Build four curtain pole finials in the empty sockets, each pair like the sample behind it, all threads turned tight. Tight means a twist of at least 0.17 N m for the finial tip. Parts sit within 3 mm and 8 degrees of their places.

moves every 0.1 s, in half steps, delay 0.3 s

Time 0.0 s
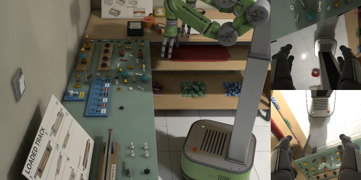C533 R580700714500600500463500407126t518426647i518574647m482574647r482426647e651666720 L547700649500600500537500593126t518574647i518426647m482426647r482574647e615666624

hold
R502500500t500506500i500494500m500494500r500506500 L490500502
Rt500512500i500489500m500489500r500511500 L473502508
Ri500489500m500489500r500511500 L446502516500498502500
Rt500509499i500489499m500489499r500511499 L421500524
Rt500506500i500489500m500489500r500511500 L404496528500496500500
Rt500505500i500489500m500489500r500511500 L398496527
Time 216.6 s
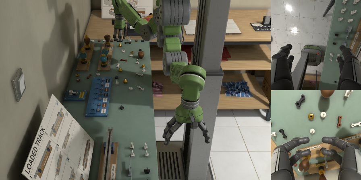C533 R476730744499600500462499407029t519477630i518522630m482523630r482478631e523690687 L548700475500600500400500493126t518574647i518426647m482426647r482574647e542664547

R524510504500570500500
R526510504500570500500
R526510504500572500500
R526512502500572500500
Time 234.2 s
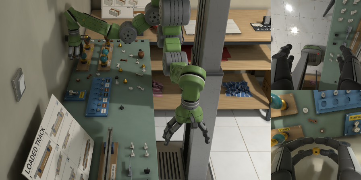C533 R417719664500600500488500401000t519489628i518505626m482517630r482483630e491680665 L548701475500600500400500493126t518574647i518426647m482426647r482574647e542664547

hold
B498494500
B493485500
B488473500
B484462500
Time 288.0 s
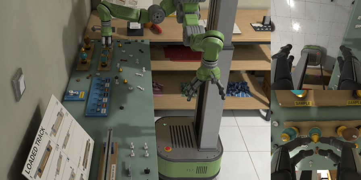C533 R456728715500600501505499600018t519482630i518516630m482513629r482487629e531679727 L577701542500600500400500493126t518574647i518426647m482426647r482574647e571663615

R488500488500626500500i500493497m500498499r500502499
R486500492500626500500t500504498i500492497
R484500496500624500500
R484500498500624502500t500507497i500489496m500496499r500504499
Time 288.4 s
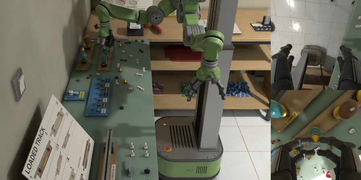C533 R454728711501600501578499563018t519483630i518516631m482510628r482490628e528681725 L577701542500600500400500493126t518574647i518426647m482426647r482574647e571663615

R484500504500624502500i500488495m500496499r500504499
R484500508500624500500i500489495r500503499
R486500512498624500500t500506497i500491496m500500501r500500501
R488500514500626500500t500505498i500493497m500502501r500498501
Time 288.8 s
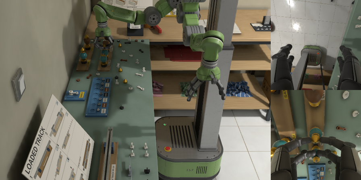C533 R451728710501600500598500478018t519483631i518516631m482507627r482493627e524681724 L577701542500600500400500493126t518574647i518426647m482426647r482574647e571663615

R492500518500626500500t500504499i500494498m500503502r500497502
R494500520500624500500t500503499i500495498m500503501r500497501
R500502522500624502500m500503501r500497501
R504502522500624502500i500496499
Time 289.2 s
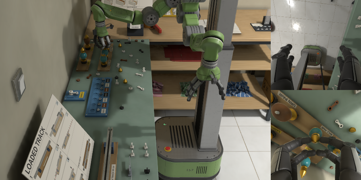C533 R448728713501600500544499410018t519483631i518516631m482508628r482492628e522682725 L577701542500600500400500493126t518574647i518426647m482426647r482574647e571663615

R508502520500626500500t500502499m500502501r500498501
R512502518500624500500
R516502516500626500500t500503499i500495498
R518502512500624500500m500499500r500501500
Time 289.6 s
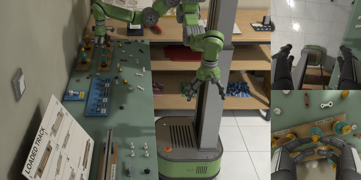C533 R448728717500600499457499410018t519483631i518516631m482511629r482489629e522683727 L577701542500600500400500493126t518574647i518426647m482426647r482574647e571663615

R520502508500624500500t500504499i500494498m500498499r500502499
R522502506500626500500t500504498i500493497
R518502502500598500500t500502499i500497498m500499499r500501499
R510502502500550500500t500499500i500499500m500501501r500499501
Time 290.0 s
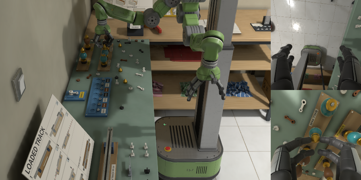C533 R451728719499600500403499477018t519483631i518516631m482511630r482489630e525686728 L577701542500600500400500493126t518574647i518426647m482426647r482574647e571663615

Ri500501500m500503501r500497501
Rt500498500i500502500m500504501r500496501
Rt500497500i500503500m500504500r500496500
Rt500496500i500504500m500504500r500496500
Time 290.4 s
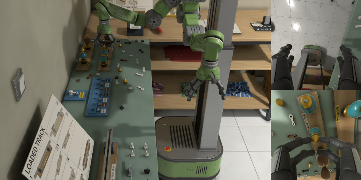C533 R453728719499600500402499522018t519482630i518517631m482511630r482489630e527687728 L577701542500600500400500493126t518574647i518426647m482426647r482574647e571663615

Rt500494500i500507500m500509500r500491500
Rt500497501i500504500
Rt500499501r500494501
Rt500501500m500503501
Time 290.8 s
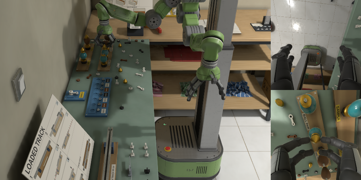C533 R453729719499600500402499522027t519478630i518521631m482516630r482484630e527687728 L577701542500600500400500493126t518574647i518426647m482426647r482574647e571663615

hold
hold
R498498502500474500500i500499500
R490498502500428500500
R484498500500394500500
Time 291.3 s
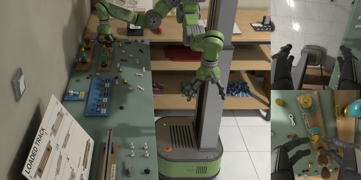C533 R453729719499600500402499522030t519477631i518523631m482522631r482478631e527687728 L577701542500600500400500493126t518574647i518426647m482426647r482574647e571663615

R484500496500382500500
R486500492500380500500
R488500490500378500500
R492500488500378500500
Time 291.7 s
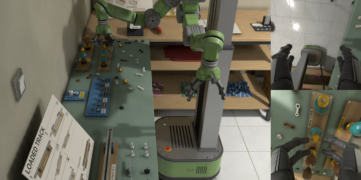C533 R450729719500600500409500458029t519477631i518522631m482522631r482478631e524685728 L577701542500600500400500493126t518574647i518426647m482426647r482574647e571663615

R494498486500380500500
R498498484498380500500
R502500484498380500500
R506500484500380502500
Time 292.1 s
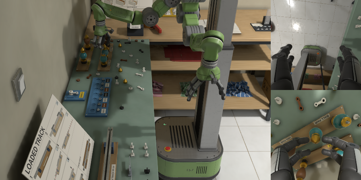C533 R447729716500600500474500403029t519477631i518522631m482522631r482478631e522683726 L577701542500600500400500493126t518574647i518426647m482426647r482574647e571663615

R510500484500380502500
R514500486500380500500
R516500490500378500500
R514498496500406500500
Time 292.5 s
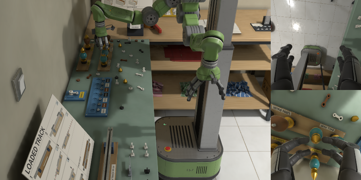C533 R448729712500600500557499418029t519477631i518522631m482522631r482478631e522682725 L577701542500600500400500493126t518574647i518426647m482426647r482574647e571663615

R508498500500452500500
hold
hold
Rt500503500i500497500m500497500r500503500
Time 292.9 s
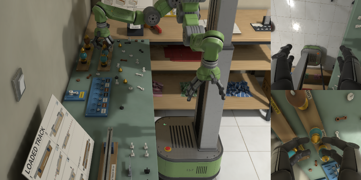C533 R450729711501600500595499469029t519477631i518522631m482522631r482478631e524681725 L577701542500600500400500493126t518574647i518426647m482426647r482574647e571663615

Rt500505500i500495500m500495500r500505500
Ri500495500m500495500r500505500
Rt500504500i500495500m500495500r500505500
Rt499500500i500500499m500495500r500505500
Rt500498500i500500499m500495500r500505500
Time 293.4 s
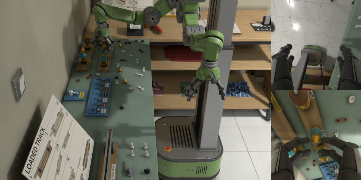C533 R450729711501600500595499469023t519481630i518519631m482520631r482481631e524681725 L577701542500600500400500493126t518574647i518426647m482426647r482574647e571663615

Rm500495500r500505500
Rm500495500r500505500
Rt500499500m500495500r500505500
Rm500495500r500505500
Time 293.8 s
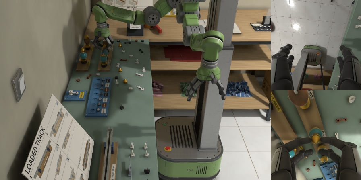C533 R450729711501600500595499469022t518481631i518519631m482514631r482487631e524681725 L577701542500600500400500493126t518574647i518426647m482426647r482574647e571663615

Rm500495500r500505500
Rt500503500m500499500r500501500
Rt500510496i500488494m500490493r500510493
Rt500517491i500478487m500480484r500519484
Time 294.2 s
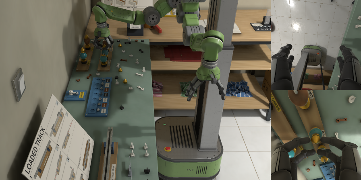C533 R450729711501600500595499469024t518479631i518519631m482508631r482492631e524681725 L577701542500600500400500493126t518574647i518426647m482426647r482574647e571663615

Rt500520487i500472480m500475477r500525477
Rt500518488i500473481m500476480r500524480
R502500500500506500500t500520487i500471480m500475480r500525480
R496500504500540500500
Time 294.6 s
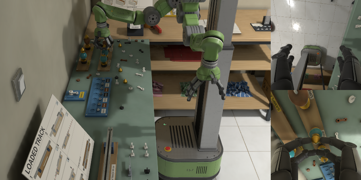C533 R450729711501600500595499469018t518483630i518517630m482505629r482495629e524681725 L577701542500600500400500493126t518574647i518426647m482426647r482574647e571663615

R492500508498578500500
R490500510498598500500t501518488i500472482m500476482r500523482
R492500512500602500500t501519488i500472481m500476481r500524481
R494500514500602500500t501520487i500470480m500475480r500525480
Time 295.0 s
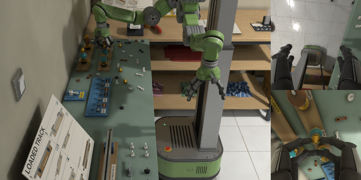C533 R449729711501600500587499451018t517484630i518518630m482505629r482495629e523681725 L577701542500600500400500493126t518574647i518426647m482426647r482574647e571663615

R496500516500602500500m500475479
R500500518500602500500i500470479
R504500518500600500500
R506500516500594500500
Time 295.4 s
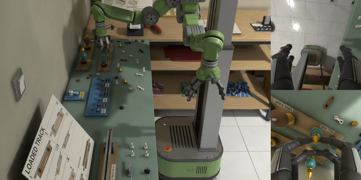C533 R447729713500600499532499405018t519484631i518518631m482505629r482495629e522682726 L577701542500600500400500493126t518574647i518426647m482426647r482574647e571663615

R506500514500588500500
R508500512500584500500
R510500512500584500500
R512500510500584500500
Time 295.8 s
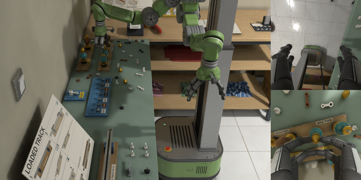C533 R448729716500600499464499407018t520484631i518517631m482505629r482495629e522683727 L577701542500600500400500493126t518574647i518426647m482426647r482574647e571663615

R512500510500584500500
R514500508500584500500
R514500506500584500500
R514500504500584500500
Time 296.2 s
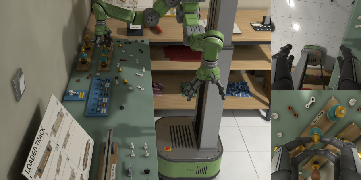C533 R449729718500600499418499443018t519484631i518517631m482505629r482495629e524685728 L577701542500600500400500493126t518574647i518426647m482426647r482574647e571663615

R514502504500580500500
R510502504500552500500
hold
hold
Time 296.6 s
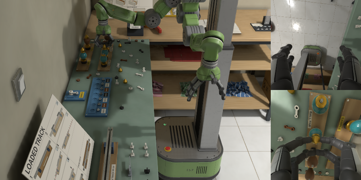C533 R452729719499600500400499499017t519484631i518517631m482505629r482495629e526687728 L577701542500600500400500493126t518574647i518426647m482426647r482574647e571663615

hold
R502502506
R502502508t499515491i501476485m500480486r500520486
R502502510t500505497i500491496m500492496r500508496
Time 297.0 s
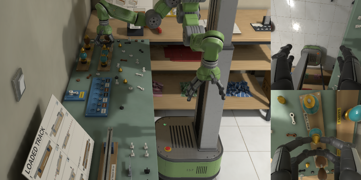C533 R452729719499600500401499514017t519484630i518517631m482505629r482495629e527687728 L577701542500600500400500493126t518574647i518426647m482426647r482574647e571663615

Rt500499500i500500501m500499500r500501500
Ri500501500m500501500r500499500
Rt500498500i500502500m500501499r500498499
Rt500497500i500503500m500502499r500498499
Rt500494500i500506500m500507500r500493500
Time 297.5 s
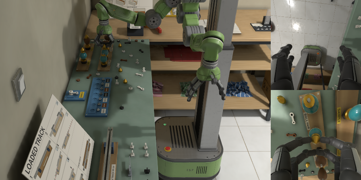C533 R452729719499600500401499514018t519483631i518517631m482507630r482494630e527687728 L577701542500600500400500493126t518574647i518426647m482426647r482574647e571663615

Rt500489500i500512499m500516500r500484500
Rt499492501i500509500m500516501r500484501
Rt499497500i500504500
Rt499502500i500498500r500494501
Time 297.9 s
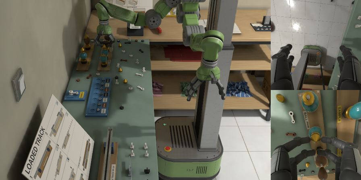C533 R452729720499600500401499514031t519477631i518523631m482513630r482487630e527687728 L577700542500600500400500493126t518574647i518426647m482426647r482574647e571663615

hold
hold
hold
Ri500499500
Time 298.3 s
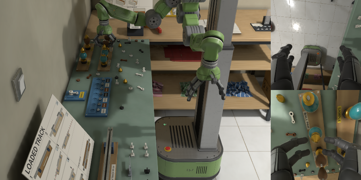C533 R452729720499600500401499514036t518475631i518526631m482524631r482476631e527687728 L577701542500600500400500493126t518574647i518426647m482426647r482574647e571663615

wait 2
R502480500t500501500i500499500r500501500
R504460498500496500500i500499500
R506454490500482500500
R512462480500466500500
R518476470500450500500
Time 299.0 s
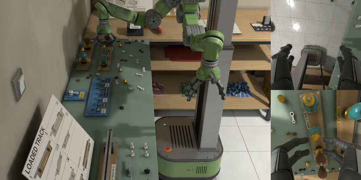C533 R452725720499600500401499513033t518476631i518525631m482525631r482476631e526686728 L577701542500600500400500493126t518574647i518426647m482426647r482574647e571663615

R522488462500438500500
R524498458500430500500
R524502456500428500500
R522504458500428498500
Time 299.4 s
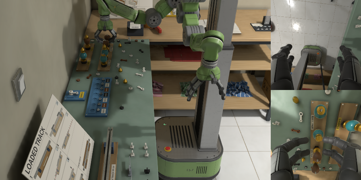C533 R455720715499600500401499486033t518476631i518524631m482525631r482476630e527684727 L577701542500600500400500493126t518574647i518426647m482426647r482574647e571663615

R522506460500430498500
R524510458500430500500
R524510458498430500500
R524512458498430500500
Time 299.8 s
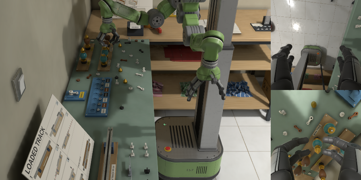C533 R460721704500600500425500434033t518476631i518524631m482525631r482476630e530684723 L577701542500600500400500493126t518574647i518426647m482426647r482574647e571663615

R522510458498430500500
R524512458500428500500
R524512460500428500500
R524512458500430500500
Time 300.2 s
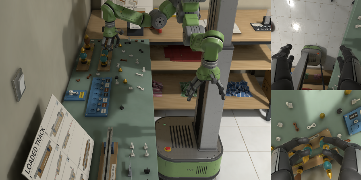C533 R464723696500600499461499408033t518476631i518524631m482525631r482476630e533685721 L577701542500600500400500493126t518574647i518426647m482426647r482574647e571663615

R524512458500430500500
R524512458498430500500
R524510458498430500500
R524510460498430500500
